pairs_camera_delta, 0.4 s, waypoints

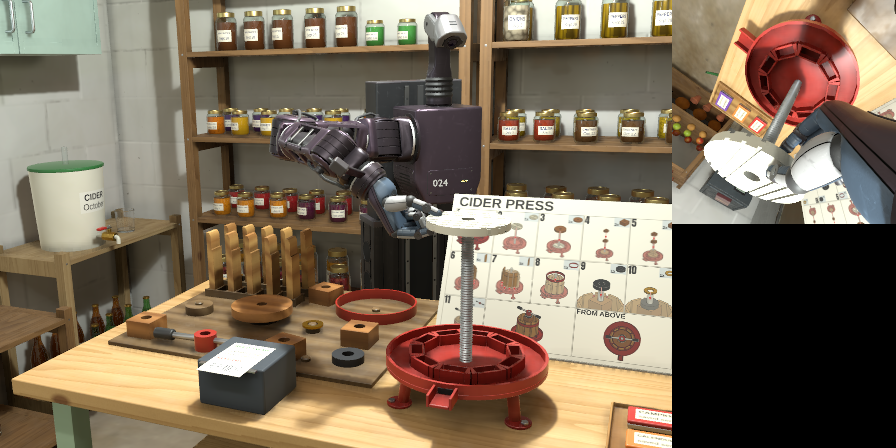R 153 -6 1119, 88 7 -47, 5 97 24, 1, tips 13 29 104, 14 49 105, 6 38 53, -8 36 47, -18 35 43. Base. Camera 526, -2 -98 -22

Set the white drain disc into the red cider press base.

position x=+3 y=+115 z=+25 rotation rx=+2.0 ry=-1.3 rz=+3.8 grip=-1 thumb thumb_x=+3 thumb_y=+16 thumb_z=-6 index index_x=+2 index_y=-10 index_z=-3 middle middle_x=+0 middle_y=+0 middle_z=+0 ring ring_x=+0 ring_y=+0 ring_z=+0 little little_x=+0 little_y=+0 little_z=+0 | base forward=+0 left=+0 turn_left=+0.0
